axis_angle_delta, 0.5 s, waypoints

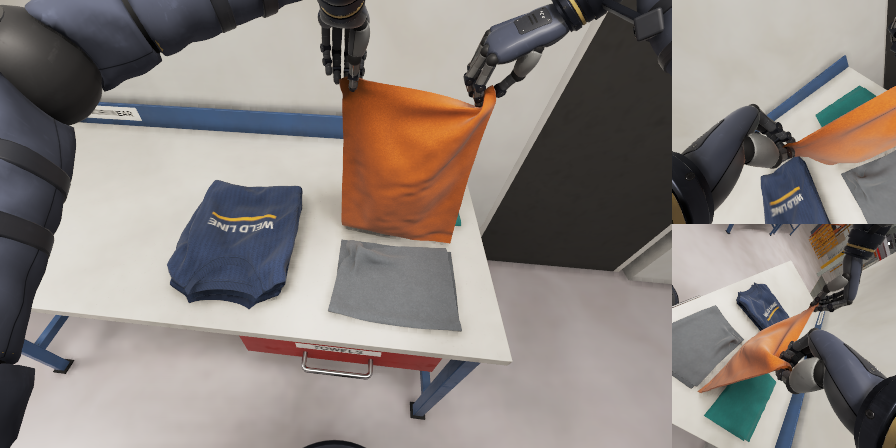R 663 -199 1224, 23 4 -97, -13 99 1, 0, tips 16 44 122, 21 58 125, 4 55 123, -13 53 122, -28 55 109. L 666 31 1245, 6 0 -100, -100 1 -6, 0, tips 16 -37 126, 25 -52 126, 5 -51 126, -13 -47 122, -27 -49 109. Base. Head 6 49. Camera 128 7 1479, 66 7 -75, 10 -100 0

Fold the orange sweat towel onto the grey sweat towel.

right position: -3.7 0.0 -0.5; rotation: 0.08 1.00 -0.02 5.7; thumb: 0.2 1.6 -0.7; index: -0.1 -1.3 -0.5; middle: 0.1 -0.2 -0.1; ring: 0.0 0.0 0.0; little: 0.0 0.0 0.0
left position: -3.7 0.1 -0.6; rotation: 0.40 0.91 -0.10 0.3; thumb: 0.2 -3.1 -1.4; index: -0.6 1.8 -0.8; middle: 0.0 0.8 -0.5; ring: 0.0 0.0 0.0; little: 0.0 0.0 0.0
base: 0.0 0.0 0.0
head: -0.1 0.1
